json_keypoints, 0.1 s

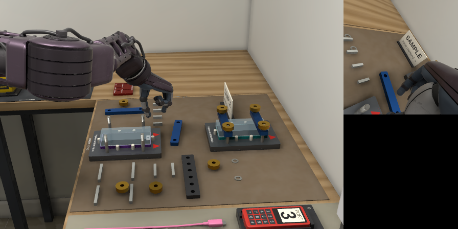R 510 -167 80, -1 1 -100, 99 14 -1, 18, tips 13 18 105, 13 61 105, 5 37 62, -8 34 55, -18 33 50. Base. Camera 190 -968 537, 36 80 -48, 91 -42 -2
{"arm": {"points": [511.8, -168.3, 200.1, 491.8, -169.9, 80.3, 529.1, -164.7, 79.9], "thumb": [13.0, 18.4, 104.6], "index": [13.0, 60.6, 105.4], "middle": [4.5, 36.7, 62.5], "ring": [-8.3, 33.6, 55.2], "little": [-17.6, 32.9, 50.1]}, "base": [0.0, 0.0, 0.000]}

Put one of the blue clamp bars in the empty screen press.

{"arm": {"points": [524.9, -168.3, 191.4, 505.8, -167.2, 71.5, 543.5, -169.0, 71.4], "thumb": [12.9, 18.9, 104.2], "index": [12.8, 60.3, 105.4], "middle": [4.4, 36.7, 62.6], "ring": [-8.4, 33.7, 55.6], "little": [-18.2, 32.9, 50.3]}, "base": [0.1, -0.1, 0.000]}
